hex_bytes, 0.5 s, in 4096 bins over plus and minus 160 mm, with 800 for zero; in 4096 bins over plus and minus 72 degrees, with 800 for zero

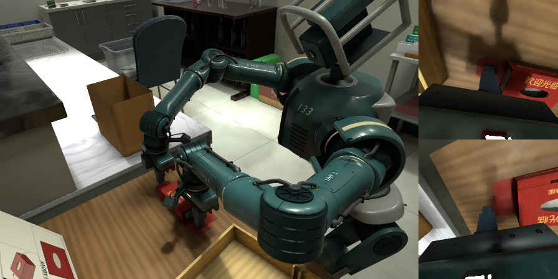R -180 572 689, -9 99 15, 58 17 -80, 0. L -57 587 525, -2 100 -2, -60 0 80, 0. Base. Camera 600, -3 54 84, 100 6 0

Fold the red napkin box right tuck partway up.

8027A18B2800800800FFF800800800800800800FFF800800800
